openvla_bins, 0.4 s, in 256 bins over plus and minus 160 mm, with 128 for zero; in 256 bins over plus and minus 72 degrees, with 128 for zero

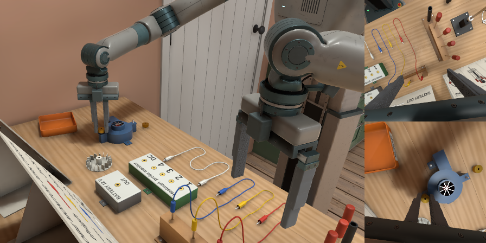R -282 24 1096, -5 89 46, 99 -1 13, 23. L 139 126 555, -5 89 46, 45 43 -78, 128. Base. Camera 1396, 5 -89 -46

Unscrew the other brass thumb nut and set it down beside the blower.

129 128 128 133 50 88 0 128 128 128 128 128 128 255 128 128 128
